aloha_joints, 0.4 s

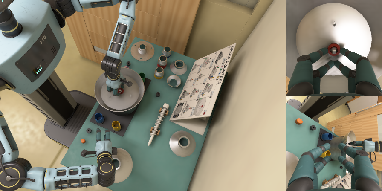R joints 59 43 -73 75 125 -91 -87, 414 -131 170, -53 65 -55, -12 58 80, 18, tips 19 -17 131, 19 17 131, -19 17 131, -19 -17 131. L joints 98 38 -120 123 -100 65 -4, 357 112 129, 1 -1 -100, 0 -100 1, 28, tips 19 21 131, 19 -23 131, -19 -6 130, -19 7 130. Torso joints 736. Base. Camera 672 -285 1143, -16 38 -91, 91 42 1
[1.705, 0.668, -2.098, 2.150, -1.748, 1.129, -0.077, 0.25, 0.019, 0.021, 0.131, 0.019, -0.023, 0.131, -0.019, -0.006, 0.130, -0.019, 0.007, 0.130, 1.023, 0.750, -1.275, 1.316, 2.186, -1.593, -1.525, 0.16, 0.019, -0.017, 0.131, 0.019, 0.017, 0.131, -0.019, 0.017, 0.131, -0.019, -0.017, 0.131, 0.736, 0.000, 0.000, 0.000]

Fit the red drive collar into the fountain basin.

[1.708, 0.656, -2.121, 2.142, -1.757, 1.107, -0.071, 0.25, 0.019, 0.022, 0.131, 0.019, -0.024, 0.131, -0.019, -0.007, 0.130, -0.019, 0.008, 0.130, 1.021, 0.748, -1.276, 1.312, 2.185, -1.593, -1.529, 0.16, 0.018, -0.017, 0.130, 0.019, 0.017, 0.131, -0.019, 0.018, 0.131, -0.019, -0.017, 0.131, 0.737, 0.000, 0.000, 0.000]
